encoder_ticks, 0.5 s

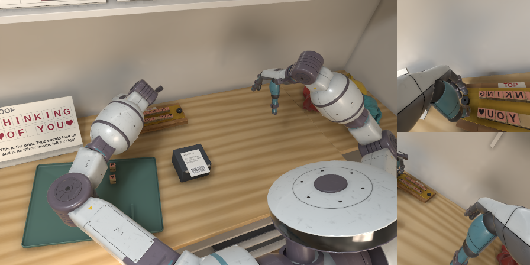R joints 107 55 -40 117 -116 101 -135, 720 -282 246, 0 0 -100, 100 0 0, 119, tips 21 -14 152, 30 130 154, 6 130 155. L joints 118 36 -78 82 46 -87 78, 952 217 48, 2 -1 -100, -84 -54 -1, 29, tips 21 -34 153, 34 -83 155, 9 -83 154. Torso joints 278. Base. Camera -13 418 1018, 60 -35 -72, -39 -91 12
3264,2677,1588,3376,725,3200,516,119,21,-14,152,30,130,154,6,130,155,3386,2454,1157,2982,2567,1063,2934,29,21,-34,153,34,-83,155,9,-83,154,278,0,0,2048

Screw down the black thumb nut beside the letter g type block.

3266,2676,1589,3376,726,3201,517,119,21,-14,152,30,130,154,6,130,155,3397,2333,1162,2834,2541,811,3247,21,21,-38,153,34,-78,155,9,-78,154,276,0,0,2048
